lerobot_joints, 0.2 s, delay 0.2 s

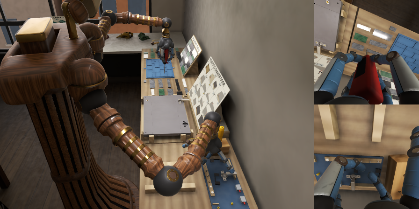R joints 58 66 -94 108 66 -94 11, 630 -273 83, 0 0 -100, 78 62 0, 17, tips 0 -18 163, 146 0 157, 0 18 162, -146 0 157. L joints 79 102 -99 89 102 -82 -26, 619 644 281, -2 -1 -100, -83 56 1, 35, tips 0 29 177, 30 -3 177, 2 -26 176, -25 -2 176. Torso joints 401. Base. Camera 181 -1121 1097, 17 80 -57, 98 -21 -1
{"right_j1.pos": 58.2, "right_j2.pos": 66.3, "right_j3.pos": -93.7, "right_j4.pos": 108.1, "right_j5.pos": 66.2, "right_j6.pos": -93.8, "right_j7.pos": 11.3, "right_grip.pos": 8, "right_thumb_x.pos": 0.0, "right_thumb_y.pos": -18.0, "right_thumb_z.pos": 162.7, "right_index_x.pos": 146.2, "right_index_y.pos": 0.0, "right_index_z.pos": 157.3, "right_middle_x.pos": -0.1, "right_middle_y.pos": 18.2, "right_middle_z.pos": 162.4, "right_ring_x.pos": -146.0, "right_ring_y.pos": 0.2, "right_ring_z.pos": 157.3, "left_j1.pos": 78.6, "left_j2.pos": 101.8, "left_j3.pos": -99.4, "left_j4.pos": 88.9, "left_j5.pos": 102.4, "left_j6.pos": -81.6, "left_j7.pos": -26.0, "left_grip.pos": 18, "left_thumb_x.pos": 0.0, "left_thumb_y.pos": 29.1, "left_thumb_z.pos": 176.9, "left_index_x.pos": 30.0, "left_index_y.pos": -2.7, "left_index_z.pos": 177.0, "left_middle_x.pos": 1.8, "left_middle_y.pos": -26.0, "left_middle_z.pos": 176.4, "left_ring_x.pos": -25.4, "left_ring_y.pos": -2.0, "left_ring_z.pos": 176.4, "t1.pos": 400.9, "forward.pos": 0.0, "left.pos": 0.0, "turn_left.pos": 0.0}

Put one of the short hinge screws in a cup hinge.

{"right_j1.pos": 59.9, "right_j2.pos": 65.7, "right_j3.pos": -95.1, "right_j4.pos": 106.3, "right_j5.pos": 65.0, "right_j6.pos": -92.0, "right_j7.pos": 8.5, "right_grip.pos": 8, "right_thumb_x.pos": 0.0, "right_thumb_y.pos": -17.9, "right_thumb_z.pos": 162.7, "right_index_x.pos": 146.3, "right_index_y.pos": 0.0, "right_index_z.pos": 157.2, "right_middle_x.pos": -0.1, "right_middle_y.pos": 18.7, "right_middle_z.pos": 162.5, "right_ring_x.pos": -146.1, "right_ring_y.pos": 0.2, "right_ring_z.pos": 157.2, "left_j1.pos": 78.6, "left_j2.pos": 101.8, "left_j3.pos": -99.4, "left_j4.pos": 88.8, "left_j5.pos": 102.5, "left_j6.pos": -81.7, "left_j7.pos": -26.1, "left_grip.pos": 11, "left_thumb_x.pos": -2.0, "left_thumb_y.pos": 4.9, "left_thumb_z.pos": 162.9, "left_index_x.pos": -4.0, "left_index_y.pos": -3.7, "left_index_z.pos": 156.9, "left_middle_x.pos": 3.7, "left_middle_y.pos": 9.0, "left_middle_z.pos": 153.4, "left_ring_x.pos": 9.5, "left_ring_y.pos": -2.1, "left_ring_z.pos": 152.4, "t1.pos": 400.9, "forward.pos": 0.1, "left.pos": 0.0, "turn_left.pos": 0.0}
